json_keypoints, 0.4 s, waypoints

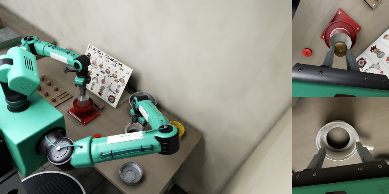R 562 -249 103, 0 -1 -100, -8 -100 1, 78. L 474 127 195, 0 0 -100, 88 48 0, 29. Base. Camera -200 -720 1171, 63 38 -67, 62 -77 15
{"right": {"points": [562.1, -247.3, 222.8, 565.8, -199.8, 102.2, 557.7, -297.8, 103.5]}, "left": {"points": [474.1, 126.9, 314.7, 495.9, 139.2, 194.7, 452.7, 115.5, 194.6]}, "base": [0.0, 0.0, 0.000]}

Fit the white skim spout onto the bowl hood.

{"right": {"points": [562.0, -247.1, 223.0, 565.7, -199.6, 102.3, 557.6, -297.6, 103.6]}, "left": {"points": [474.4, 126.2, 314.9, 502.6, 142.1, 195.0, 446.3, 111.1, 194.8]}, "base": [0.1, -0.1, 0.000]}
